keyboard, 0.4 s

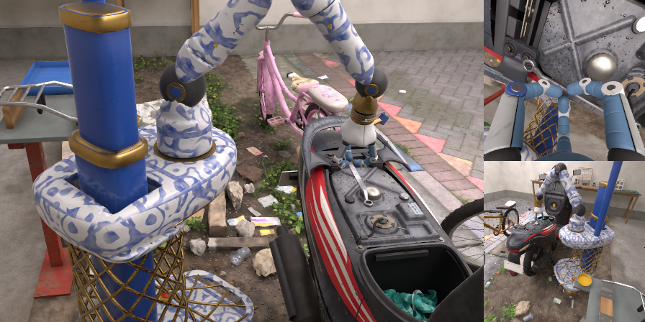R 305 621 1109, -2 98 20, 10 20 -97, 11, tips 0 -12 130, 13 6 133, -13 6 133. Base. Camera 705, 1 49 87, 100 -3 0

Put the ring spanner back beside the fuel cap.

> a8 f29 s10 i3 e5 x11
